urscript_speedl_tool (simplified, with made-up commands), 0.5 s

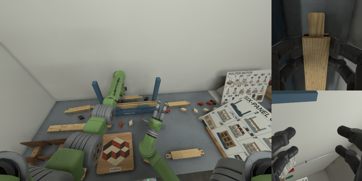R 156 455 334, 38 -43 82, -17 -90 -39, 66, tips 18 -41 146, 18 41 146, -18 40 147, -18 -42 147. L -124 661 558, -1 100 1, -10 -1 99, 30, tips 18 22 146, 18 -24 146, -18 -24 146, -18 22 145. Base. Head 0 45. Camera 710, 0 71 71, 100 0 0

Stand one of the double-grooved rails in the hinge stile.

right: speedl(in_tool([0.000, 0.000, 0.000, 0.00, 0.00, 0.00]), a=5)
right: rq_move(122)
right: set_thumb([0.000, 0.000, 0.000])
right: set_index([0.000, 0.000, 0.000])
right: set_middle([0.000, 0.000, 0.000])
right: set_ring([0.000, 0.000, 0.000])
left: speedl(in_tool([-0.002, -0.088, -0.173, -0.48, -0.21, -0.48]), a=5)
left: rq_move(223)
left: set_thumb([0.000, 0.000, 0.000])
left: set_index([0.000, 0.000, 0.000])
left: set_middle([0.000, 0.000, 0.000])
left: set_ring([0.000, 0.000, 0.000])
set_base([0.000, 0.000, 0.000])
set_head([0.00, 0.00])
